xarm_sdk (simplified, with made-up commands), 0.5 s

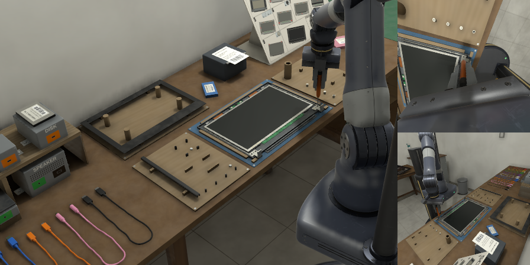R 346 -319 896, 0 -1 -100, -92 -39 0, 13. Camera -263 1010 1816, 51 -61 -60, -80 -60 -7
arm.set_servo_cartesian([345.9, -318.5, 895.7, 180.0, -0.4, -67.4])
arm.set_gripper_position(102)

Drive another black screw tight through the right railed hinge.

arm.set_servo_cartesian([345.3, -317.0, 887.1, 180.1, -0.5, -98.7])
arm.set_gripper_position(0)
